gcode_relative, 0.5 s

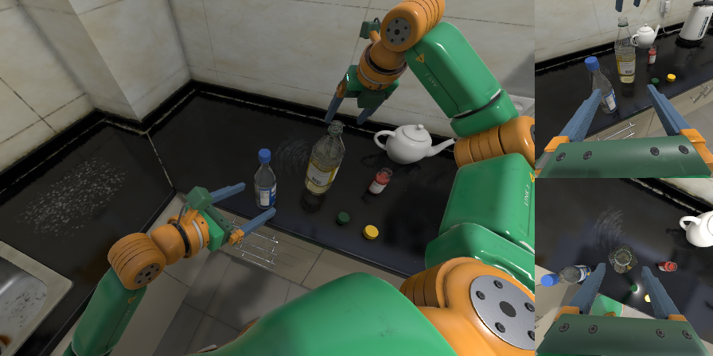R 424 -353 1110, 34 -14 -93, -42 -91 -2, 64. L 346 -95 1032, 36 -83 -43, -92 -40 -1, 80. Camera 122 -31 1414, 56 -24 -80, -39 -92 0

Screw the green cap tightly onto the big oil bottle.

T1 G91 G1 X5.5 Y-0.6 Z1.7
T2 G91 G1 X0.0 Y-0.1 Z0.0
